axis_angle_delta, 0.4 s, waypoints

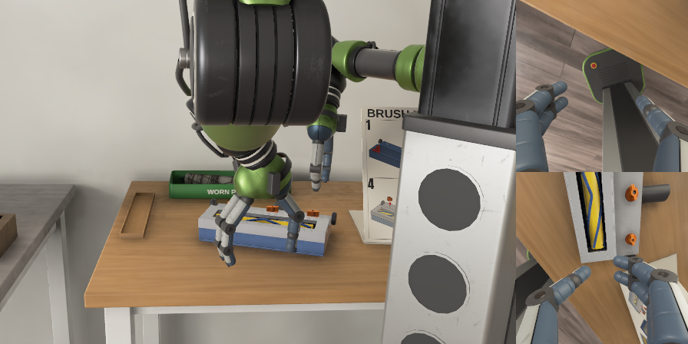R 280 -222 149, 5 -7 -100, 48 -87 8, 30, tips 0 -24 145, 12 23 147, -12 23 146. L 197 40 111, 0 2 -100, -39 -92 -2, 92, tips 0 55 146, 12 -54 147, -12 -54 147. Base. Camera -319 632 474, 63 -72 -29, -74 -67 3

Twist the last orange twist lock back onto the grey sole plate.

right position: -1.5 1.8 1.5; rotation: 0.20 0.11 -0.97 2.3; gripper: 3.0; thumb: 0.0 0.0 0.0; index: 0.0 0.0 0.0; middle: 0.0 0.0 0.0
left position: 0.0 0.0 0.0; gripper: 9.2; thumb: 0.0 0.0 0.0; index: 0.0 -0.1 0.0; middle: 0.0 -0.1 0.0
base: 0.0 0.0 0.0
